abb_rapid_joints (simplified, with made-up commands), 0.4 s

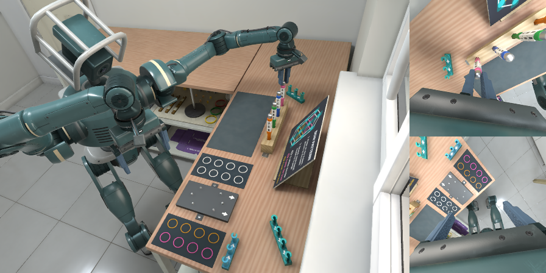R joints 133 13 -101 78 -49 98 -115, 416 -17 1100, 0 0 -100, 0 -100 0, 110. L joints 72 101 -57 79 91 -105 -37, 276 657 937, 0 -1 -100, -28 -96 1, 15. Torso joints 269. Base. Camera 955 -133 1638, -63 35 -69, 59 80 -13
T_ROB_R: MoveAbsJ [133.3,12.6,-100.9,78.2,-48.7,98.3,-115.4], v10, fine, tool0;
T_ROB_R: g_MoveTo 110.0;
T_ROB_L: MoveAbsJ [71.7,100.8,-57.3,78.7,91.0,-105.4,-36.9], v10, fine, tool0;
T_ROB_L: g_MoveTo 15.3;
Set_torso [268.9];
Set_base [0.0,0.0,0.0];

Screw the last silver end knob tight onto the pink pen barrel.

T_ROB_R: MoveAbsJ [133.3,12.6,-100.9,78.3,-48.7,98.3,-115.4], v10, fine, tool0;
T_ROB_L: MoveAbsJ [70.1,101.1,-56.3,78.9,91.5,-105.2,-89.3], v20, fine, tool0;
T_ROB_L: g_MoveTo 0.0;
Set_base [-0.1,0.0,0.0];
